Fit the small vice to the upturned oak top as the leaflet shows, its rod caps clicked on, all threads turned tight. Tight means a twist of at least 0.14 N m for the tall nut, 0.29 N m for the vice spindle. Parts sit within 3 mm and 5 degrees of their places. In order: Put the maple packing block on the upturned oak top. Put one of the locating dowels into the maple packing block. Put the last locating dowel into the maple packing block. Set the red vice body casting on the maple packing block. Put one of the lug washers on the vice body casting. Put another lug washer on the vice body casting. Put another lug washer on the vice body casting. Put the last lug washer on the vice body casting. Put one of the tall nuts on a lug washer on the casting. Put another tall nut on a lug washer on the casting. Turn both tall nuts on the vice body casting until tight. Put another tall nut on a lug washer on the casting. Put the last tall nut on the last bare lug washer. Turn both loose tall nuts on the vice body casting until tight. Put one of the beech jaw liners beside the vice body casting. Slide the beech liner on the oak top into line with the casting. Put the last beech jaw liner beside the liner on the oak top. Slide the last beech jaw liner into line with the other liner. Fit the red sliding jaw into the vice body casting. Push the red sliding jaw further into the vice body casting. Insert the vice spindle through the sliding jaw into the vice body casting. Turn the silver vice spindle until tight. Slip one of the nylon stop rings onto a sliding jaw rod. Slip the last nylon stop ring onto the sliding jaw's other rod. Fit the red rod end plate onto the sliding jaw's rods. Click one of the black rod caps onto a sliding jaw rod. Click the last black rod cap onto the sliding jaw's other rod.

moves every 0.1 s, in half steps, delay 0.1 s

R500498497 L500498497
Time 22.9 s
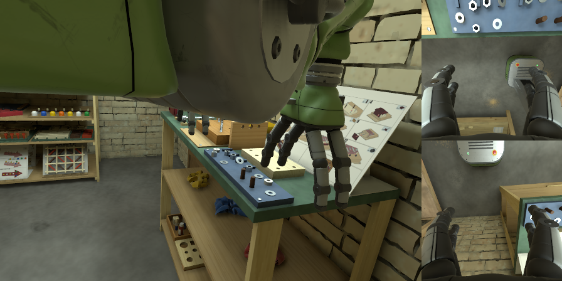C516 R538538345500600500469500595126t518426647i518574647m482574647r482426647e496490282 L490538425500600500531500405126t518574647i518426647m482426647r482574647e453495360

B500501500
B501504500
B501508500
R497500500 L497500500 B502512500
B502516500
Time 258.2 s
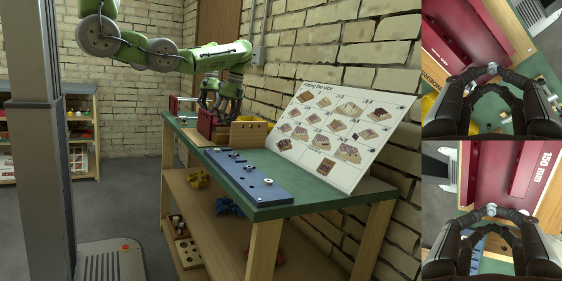C516 R518549491486599501584511553011t518487646i518514646m482505645r482495645e461494451 L504549536502599488406506534011t519513646i518487646m482495645r482505645e427498529

R496496495492522504500 Li504538475
R495496496490524503500 Li504538475
R495498496490524503500 Li504538475
R495498496492524504500 Li504538475
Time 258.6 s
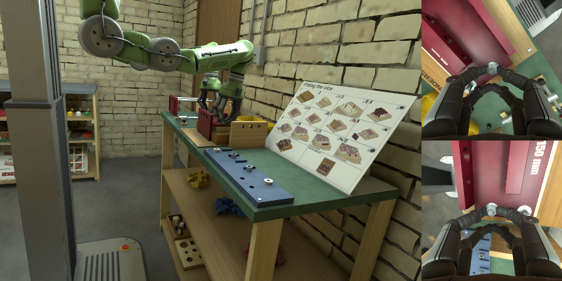C516 R518548490483599498591516538012t517486646i518514646m482505645r482495645e462494452 L504549536502599488406506534011t519513646i518487646m482495645r482505645e427498529

R496498495491524506500 Li504538475
R496498495489524504500 Li504538475
R495498494490524503500e508490506 Li504538474e502502501
R494498495494526501500e503496502 Li504538474
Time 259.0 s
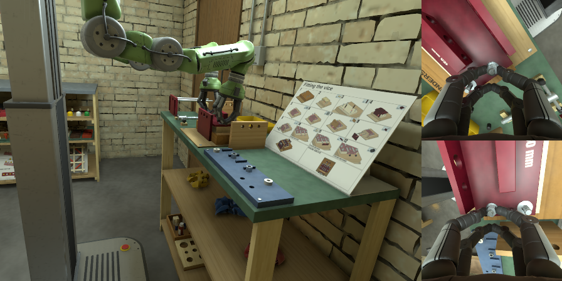C516 R517548490481598495596520520013t517486647i518515646m482505645r482495645e464493453 L504549536502599488406506534011t519513646i518487646m482495645r482505645e427498529

R495498496496520502500e503500500 Li504538474
Rt502526486i499465479 Li504538475
R496500499499504502500i499465479 Li504538474
Ri498465479 Li504538474
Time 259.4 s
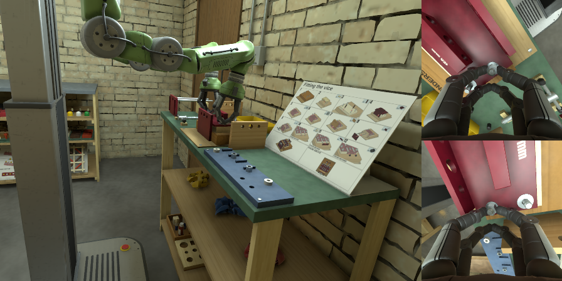C516 R517548490480598496597520510013t517486647i518515646m482505645r482495645e463493452 L504549536502599488406506535011t519513646i518487646m482495645r482505645e427499529

R497498500i498465479 Li504538474
Ri498465479 Li505538474
Ri498465479 Li505538474
Rt501514494i499481492m500482491r500517491 Li505538474
Rt500501500i500499500m500499500r500501500 Li505538474
Rt500499500i500501500m500501500r500499500 Li505538474
Rt500498500i500502500m500501500r500499500 Li505538474
Rt500498499m500501499r500499499 Li505538474
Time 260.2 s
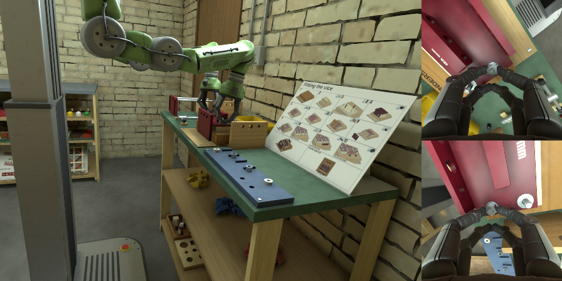C516 R517548490480598496597521509017t517484647i518517647m482507646r482493646e463493453 L504549536502599488406506534011t519513646i518487646m482495645r482505645e427499529

Rt500498499i500502499m500502499r500498499 Li505538474
R497494498t501495499i500506500m500510500r500490500 Li505538474
R497482498t501496500m500511501r500489501 Li505538474
R498474499t501499500i500503500 Li505538474
R498472499t501502500i500499500 Li505538474
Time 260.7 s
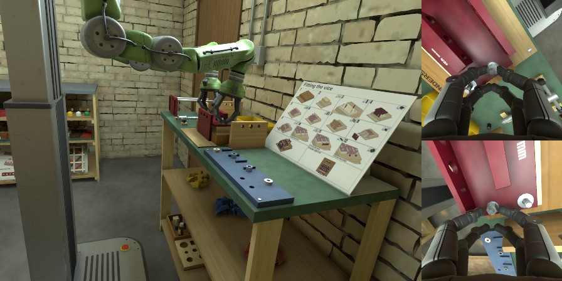C516 R517546490479598496597521509026t518479646i518521646m482514646r482486646e463492453 L504549536502599488406506534011t519513646i518487646m482495645r482505645e427499530

R498480499i500497500m500502500 Li505538474
R498490499 Li505538474
Rm500501500r500499500 Li505538474
Li505538474
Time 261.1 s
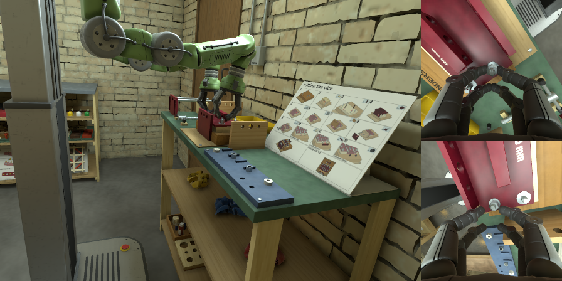C516 R517543490479598496597521509023t518481646i518520646m482518646r482482646e464490453 L504549536502599488406506534011t519513646i518487646m482495645r482505645e427499530

Li505538474
R500496493504492498500t500501500i500498500m500498500r500502500 Li505538474
R503492482508478496500t500505499i500493498m500492498r500508498 Li505538474
R507490468515462494500t500501500i500499500m500498500r500502500 Li505538474
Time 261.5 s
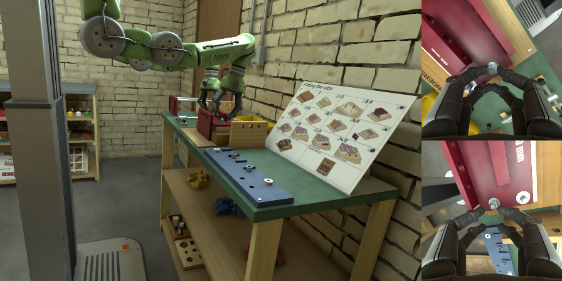C516 R517542488481598497597519516019t519482646i518518646m482517646r482483646e463490451 L504549536502599488406506534011t519513646i518487646m482495645r482505645e427499529

R509488454519446492500m500501500r500499500 Lt499480491i505538474
R509488447521436488500 Li505538474
R512490444520432487500 Li505538474
R513498445518430486500 Li505538474
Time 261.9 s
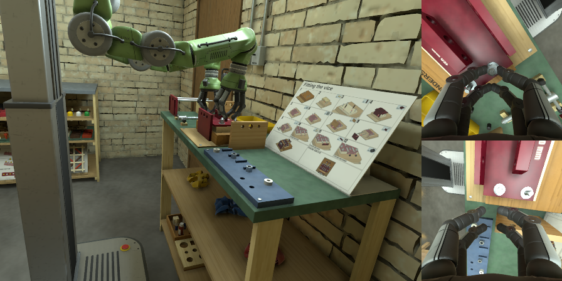C516 R519540480488599504585508552019t519482646i518518646m482517646r482483646e459490446 L504549536502599488406506534011t519514646i518487646m482495645r482505645e427498529

R515504446516430485500e480520470 Li505538474e502498501
R513512445516430482500e482526471 Li505538474
R516518445514432481500 Li505538474
R518520446513430480500 Li505538474
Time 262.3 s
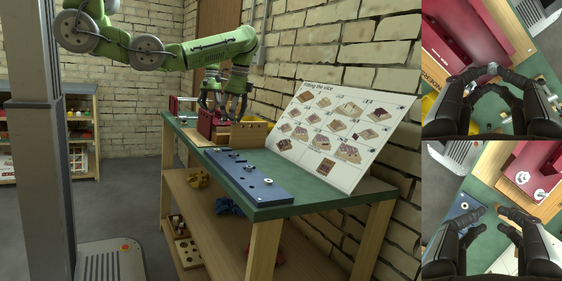C516 R523542469496599512548491587020t519482646i518518646m482518646r482482646e454493439 L504549536502599488406506534011t518514646i518487646m482495645r482505645e427498530

R518524446511430478500 Li505538474
R518526446510432477500 Li505538474
R521530446510434477500 Li505538474
R520534450507440478500 Li505538474
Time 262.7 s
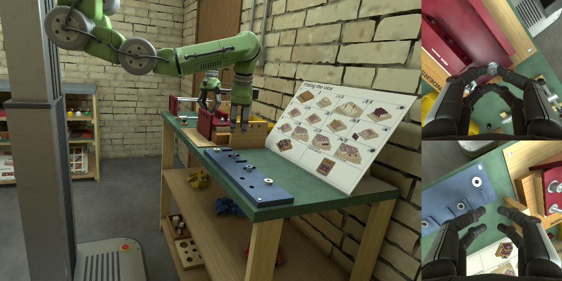C516 R528547457503598521498480598020t519482646i518518646m482518646r482482646e450496434 L504549536502599488406506534011t518514646i518487646m482495645r482505645e427498530

R517538458504450481500 Li505538474
R510536470502464484500 Li505538474
R505530484502482491500 Li505538473
R499522494501494496500 Li505538473
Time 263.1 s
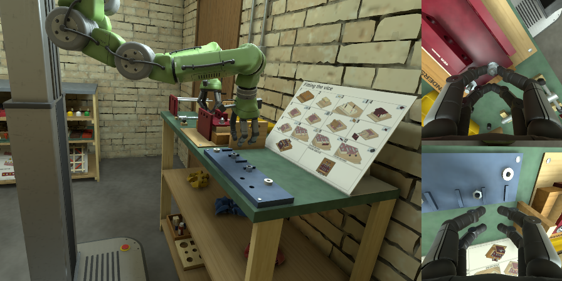C516 R531555449508596526463478590020t519482646i518518646m482518646r482482646e449500431 L504549536502599488406506534011t518514646i518487646m482495645r482505645e427498530

R500510497500498497500 Li505538473
Li505538474
Li505538474
Li505538474
R497498500 Li505538474
Li505538474
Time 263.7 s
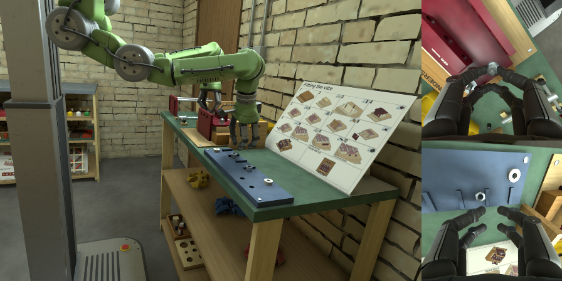C516 R531557449508596526462479590020t519482646i518518646m482518646r482482646e449501431 L504549536502599488406506534011t518514646i518487646m482495645r482505645e427498530

Li505538474
Li505538474
R497508500 Li505538474
R499520502 Li505538474
R499524502498500499500 Li505538473
R499520502 Li505538473
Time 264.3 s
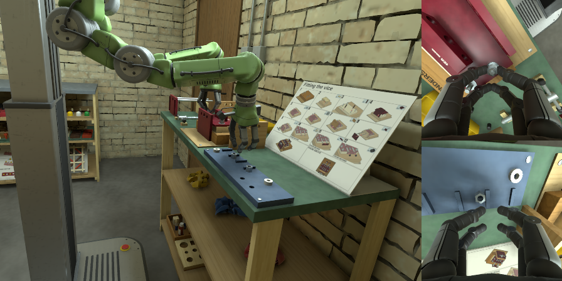C516 R531560449508596526462479590020t519482646i518518646m482518646r482482646e449502431 L504549536502599488406506534011t518514646i518487646m482495645r482505645e427498529

R497512500 Li505538474
R494508501 Li505538473
R491504498500500500500 Li505538473
R490500497 Li505538473
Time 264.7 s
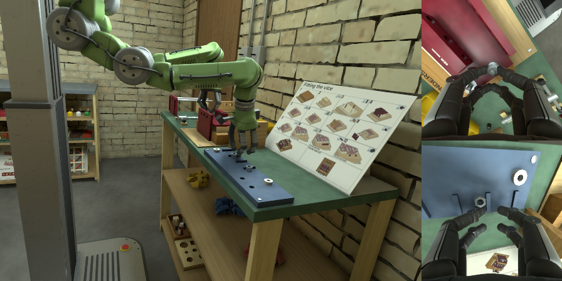C516 R531563450509596525462480590020t519482646i518518646m482518646r482482646e448503431 L504549536502599488406506534011t518514646i518487646m482495645r482505645e427498530

R486498495 Li505538473
R483500492 Li505538473
R479500492 Li505538473
R476498492 Li505538473
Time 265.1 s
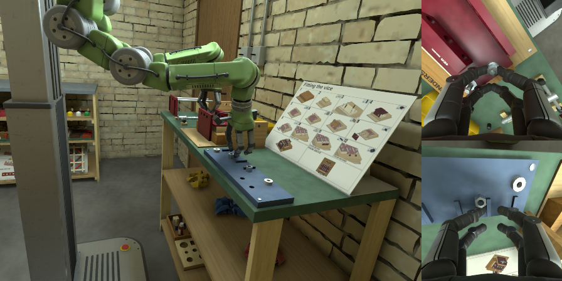C516 R528563448509596525462480590020t519482646i518518646m482518646r482482646e446503431 L504549536502599488406506534011t518514646i518487646m482495645r482505645e427498530

R476498492 Li505538473
R477498490 Li505538473
R480500493 Li505538473
R490498497 Li505538473
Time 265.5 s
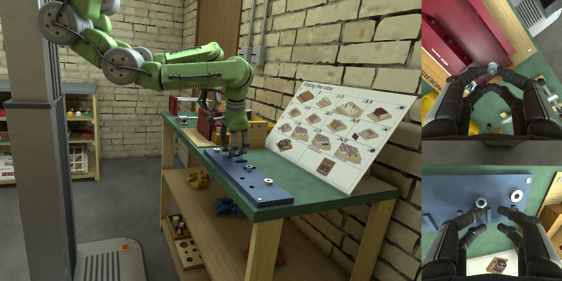C516 R524563447509596525462480590020t519482646i518518646m482518646r482482646e441503431 L504549536502599488406506534011t518514646i518487646m482495645r482505645e427498530

R508496503 Li505538473
R524496511 Li505538473
R532496514 Li505538473
R532494514 Li505538473
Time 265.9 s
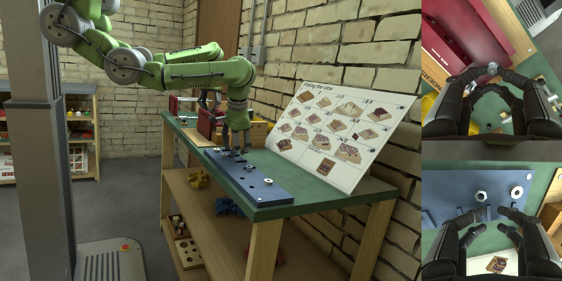C516 R527562448508596525462480590020t519482646i518518646m482518646r482482646e443503431 L504549536502599488406506534011t518514646i518487646m482495645r482505645e427498530

R523486510 Li505538473
R514478505 Li505538473
R506472502 Li505538473
R500472500 Li505538473
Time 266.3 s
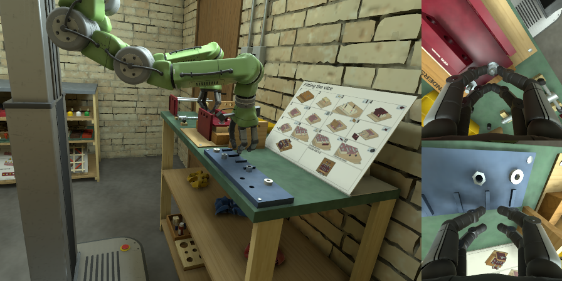C516 R531559450508596525462480590020t519482646i518518646m482518646r482482646e448502431 L504549536502599488406506534011t518514646i518487646m482495645r482505645e427498530

R497482500 Li505538473
Li505538473
R497498500 Li505538473
Li505538473
Li505538473
Li505538473
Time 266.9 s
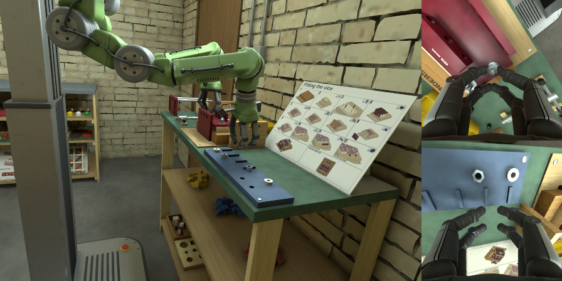C516 R531556450509596525462480590020t519482646i518518646m482518646r482482646e449501431 L504549536502599488406506534011t518514646i518487646m482495645r482505645e427498530

Li505538473
Li505538473
R497498500500498500500t500498500i500502500m500502500r500498500 Lt499484493i503531481m500525485r500475484
R494496498497488498500 Lt500495498i502511495m500509496r500491496
R488492496491474496500 Lt500501500i500499500m500499500r500501500
R479490494488458493500 Lt500501500i500499500m500499500r500501500
R475488494483444492500 Lt500502500i500498500m500498500r500501500
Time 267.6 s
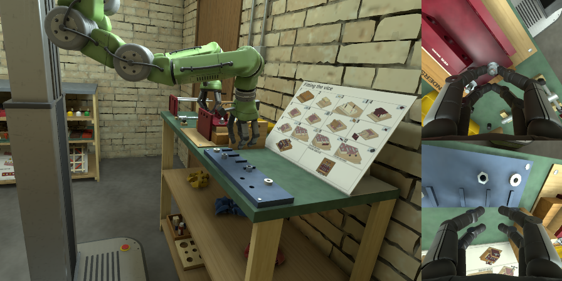C516 R530555449507597522450484585023t519480646i518520646m482520646r482480646e448501431 L504549536502599488406506535014t519516646i518486647m482494646r482507646e427498530

R473488492483438492500 Lt500502500i500498500m500498500r500501500
R472490491482436494500 L497496500t500505500i500495500m500493500r500507500
R469492492482436497500 L497480500t500506500i500495499m500489500r500511500
R470492493484436498500 L496462502t500503500i500497500m500490501r500511500
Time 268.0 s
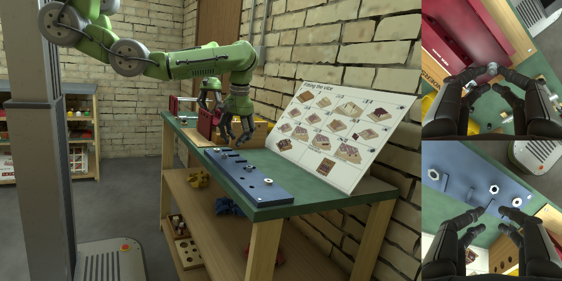C516 R523553447504599511414498551023t519480646i518520646m482520646r482480646e444497432 L504547536502599488406506535024t518521646i518481646m482488646r482512646e427498530

R472494491486436499500 L496452509500498500500t500499500m500493501
R472500491486440502500 L494448525502494501500m500496501
R476508492489448502500 L489450554503490502500
R481516496492458501500 L483456582506486502500
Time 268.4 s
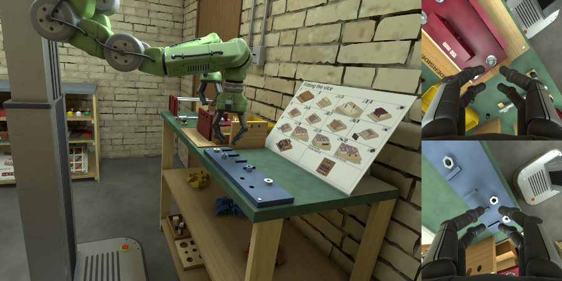C516 R518553445501600504401500515023t519480646i518520646m482520646r482480646e442495432 L503538540502599489405506532024t518520646i518480647m482481647r482519646e428494530

R487522498494474501500 L479464602506482502500
R493522500496488502500 L477470608506480505500
R496514499 L479474609506478505500
L480476607508478503500
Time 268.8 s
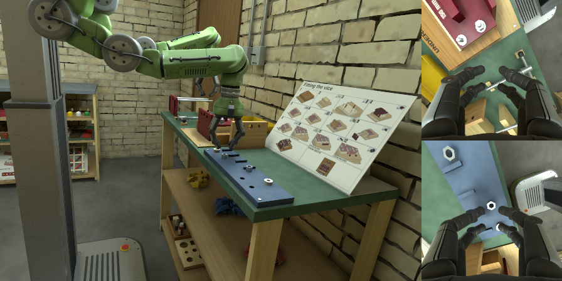C516 R516558445499600500400499498023t519480646i518520646m482520646r482480646e440495433 L499531561501600493402502520024t519520646i518480647m482480647r482519646e429488537

L479476602509480502500
Re500548500 L480478594507482500500
L482482581507486500500
L485486566506488502500
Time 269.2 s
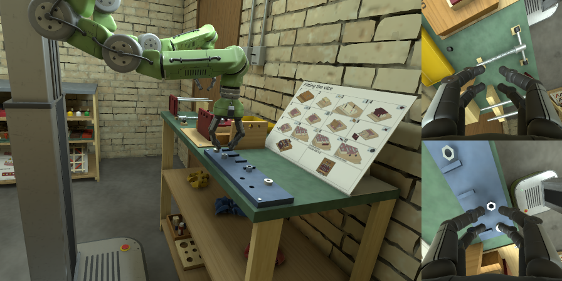C516 R516558445499600500400499498023t519480646i518520646m482520646r482480646e440495433 L496527583501600497400501505024t518520646i518480647m482480647r482519646e431484545

L490488547504490501500
L492490531503494500500
L495496514503498500500
hold
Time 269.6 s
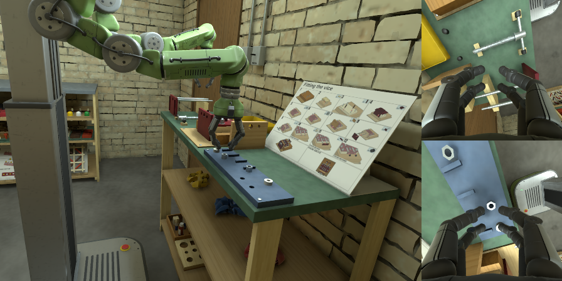C516 R516558445499600500400499498023t519480646i518520646m482520646r482480646e440495433 L494525593500600500400500499024t518520646i518480647m482480647r482519646e432482550

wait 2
L498498499
hold
R498500499
R498514499501494498500
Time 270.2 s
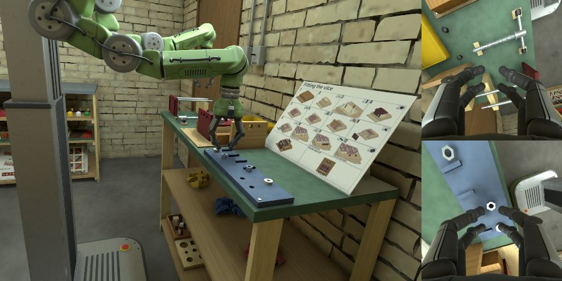C516 R516558445499600500400499498023t519480646i518520646m482520646r482480646e440495433 L494525593500600500400500499024t518520646i518480647m482480647r482519646e432482550

R498526499500490497500
R498530496
R500522497
R498512499
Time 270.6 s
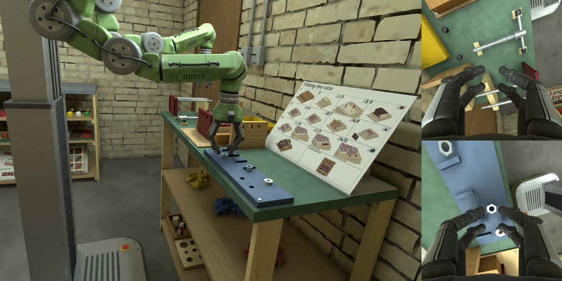C516 R516562444500600499400500493023t519480646i518520646m482520646r482480646e440497433 L494525593500600500400500499024t518520646i518480647m482480647r482519646e432482550

hold
hold
hold
R498500499t500504500i500496500m500496500r500504500
hold
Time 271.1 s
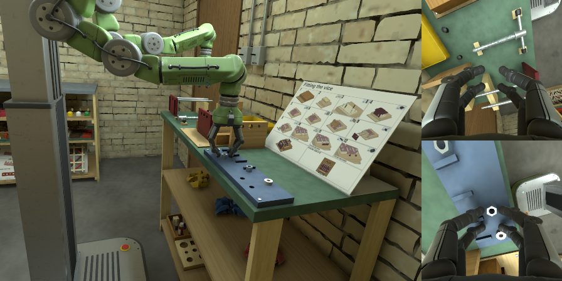C516 R516564444500600500400500493023t519480646i518520646m482520646r482480646e440498433 L494525593500600500400500499024t518520646i518480647m482480647r482519646e432482550

Rt500504500i500496500m500496500r500504500
Rt500504500i500496500m500495500r500504500
Rt500504500i500496500r500504500
Rt500499500i500501500m500495500r500504500
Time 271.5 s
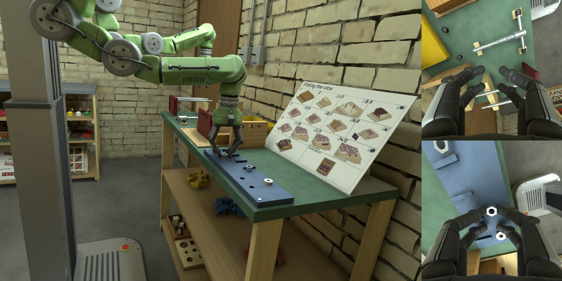C516 R516564444500600499400500493015t519485646i518516647m482515646r482485646e440498433 L494525593500600500400500499024t518520646i518480647m482480647r482519646e432482550

Ri500501500m500495500r500504500
Rt500499500m500495500r500504500
Rm500495500r500504500
Rm500495500r500504500
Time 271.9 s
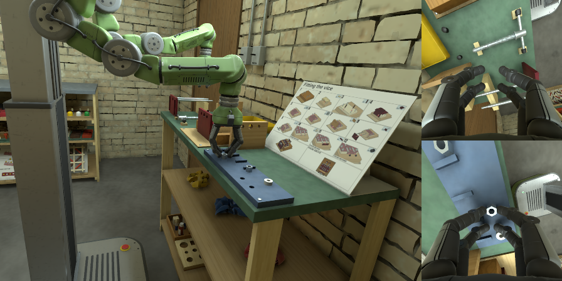C516 R516564444500600499400500493017t519484646i518517647m482510647r482489646e440498433 L494525593500600500400500499024t518520646i518480647m482480647r482519646e432482550

Rm500495500r500505500
Rr500505500
Rt500503499i500496499m500497499r500503499
Rt500508497i500489496m500490495r500509495
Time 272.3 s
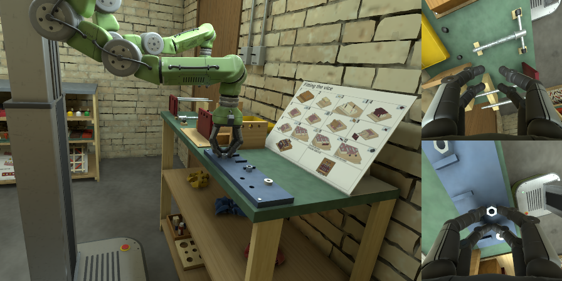C516 R516564444500600499400500493015t519485647i518516647m482506647r482493647e440498433 L494525593500600500400500499024t518520646i518480647m482480647r482519646e432482550

Rt500505500i500495500m500498499r500503499
Rt500503499i500496499m500494498r500506498
Rt500507497i500490496m500488495r500512495
Rt500511495i500483492m500482491r500518491
hold
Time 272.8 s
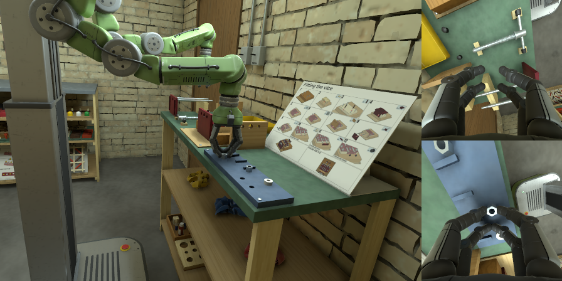C516 R516564444500600499400500493013t519486647i518515647m482505647r482493647e440498433 L494525593500600500400500499024t518520646i518480647m482480647r482519646e432482550

Rm500482491r500518491
hold
hold
R497482500
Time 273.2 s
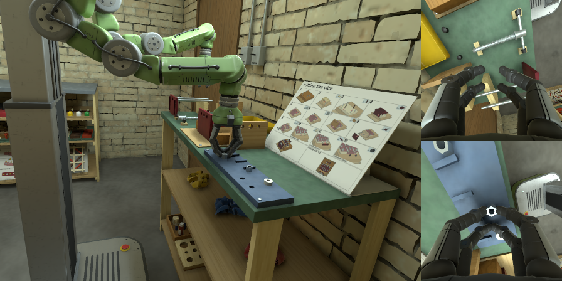C516 R516564444500600500400500493012t519486646i518514646m482505647r482494646e440498433 L494525593500600500400500499024t518520646i518480647m482480647r482519646e432482550

R496466505
R492450524
R490442547500502500500
R487442568500504500500
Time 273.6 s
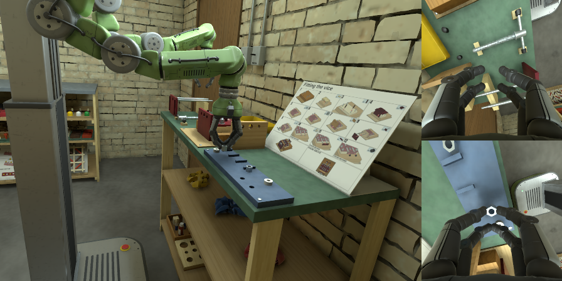C516 R515555450501600499400501494012t519486646i518514646m482505647r482494646e439495433 L494525592500600500400500499024t518520646i518480647m482480647r482519646e432482550

R485448584502506501500
R486452592502506501500
R488456596500506500500
R492462598500506500500
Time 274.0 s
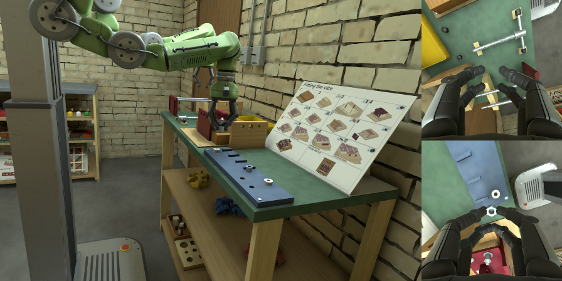C516 R513546466501600499400501498012t519486646i518514646m482505647r482494646e441493436 L494525593500600500400500499024t518520646i518480647m482480647r482519646e432482550

R496468599502508501500
R499470602502508501500
R502472604502508501500
R504478602503508500500
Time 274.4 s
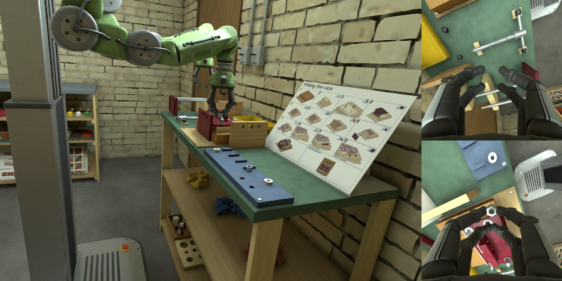C516 R513538490500600498400500504012t519486646i518514646m482504647r482494646e451490447 L494525593500600500400500499024t518520646i518480647m482480647r482519646e432482550

R504482602503508500500
R502488604503508500500
R504490605501510498500
R505494604501510498500
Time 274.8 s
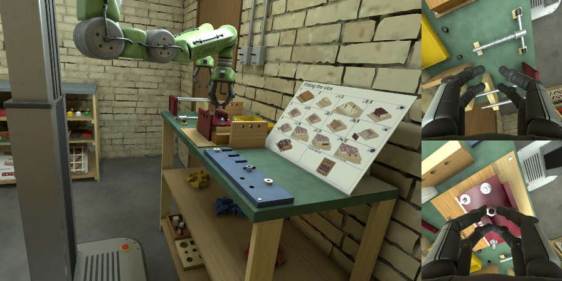C516 R514536510500600498400500509012t519486646i518514646m482504647r482494646e457488457 L494525593500600500400500499024t518520646i518480647m482480647r482519646e432482550

R505496601503510500500
R505500594504508498500
R505504586504508498500
R506512569504508498500
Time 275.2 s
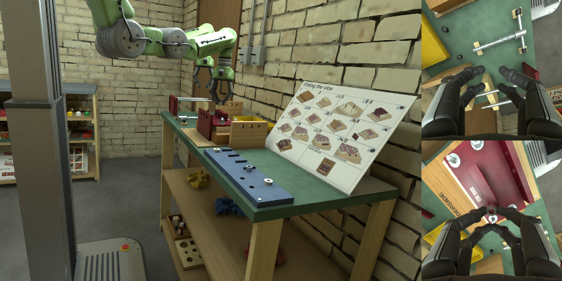C516 R515536531500600498401500516012t519486646i518514646m482504647r482494646e464484473 L494525593500600500400500499024t518520646i518480647m482480647r482519646e432482550

R505518551503506500500
R501524528
R502522511
R500516500
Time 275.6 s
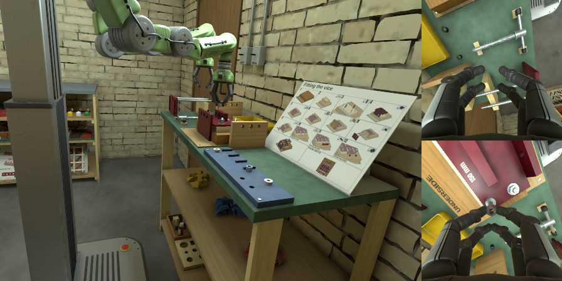C516 R516541542500600498402500520012t519486646i518514646m482505647r482494646e468482482 L494525593500600500400500499024t518520646i518480647m482480647r482519646e432482550

hold
hold
R500498497501500498500
hold
